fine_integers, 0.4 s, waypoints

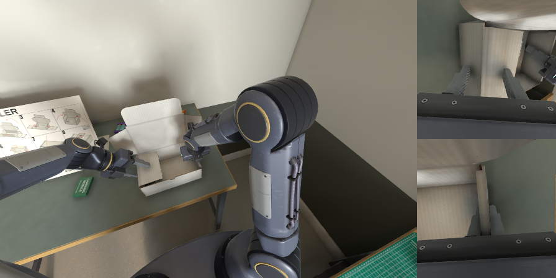R 474 -116 25, 34 0 -94, 1 -100 1, 9. L 452 101 76, 7 -59 -81, -2 -81 59, 57. Base. Camera 45 -27 615, 64 -23 -73, -34 -94 0
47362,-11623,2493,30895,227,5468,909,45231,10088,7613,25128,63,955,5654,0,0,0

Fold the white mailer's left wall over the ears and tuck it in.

47372,-11628,1940,30791,195,5537,0,45469,9575,7013,27126,-111,2023,4354,0,-11,0
